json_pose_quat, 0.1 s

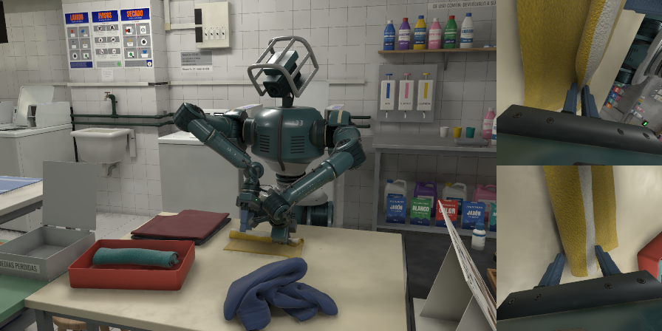R 374 -67 853, 43 -2 -90, 90 -1 43, 58. L 415 86 850, -67 0 -74, -74 -1 67, 9. Base. Camera 1731 385 1397, -93 -30 -22, -30 95 -2
{"right": {"position": [0.374, -0.067, 0.853], "rotation": [0.161, 0.694, 0.685, 0.152], "gripper": 0.058}, "left": {"position": [0.415, 0.086, 0.850], "rotation": [0.252, 0.664, -0.656, -0.255], "gripper": 0.009}, "base": [0.000, 0.000, 0.000]}

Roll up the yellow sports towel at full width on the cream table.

{"right": {"position": [0.377, -0.067, 0.847], "rotation": [0.150, 0.697, 0.686, 0.145], "gripper": 0.041}, "left": {"gripper": 0.005}}
